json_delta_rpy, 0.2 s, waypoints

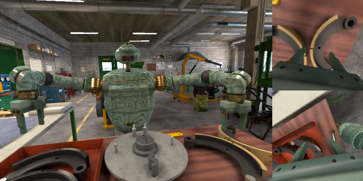R 510 -413 153, -1 -1 -100, -99 14 1, 74. L 516 476 98, -1 0 -100, -2 100 0, 78. Base. Camera 1040 13 358, -99 4 -14, 5 100 -4

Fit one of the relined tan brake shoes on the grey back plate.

{"right": {"position": {"x": 0.0, "y": -0.1, "z": 0.0}}, "left": {"position": {"x": -0.2, "y": -1.1, "z": -20.2}, "rotation": {"roll": 0.1, "pitch": -0.2, "yaw": 0.2}}}
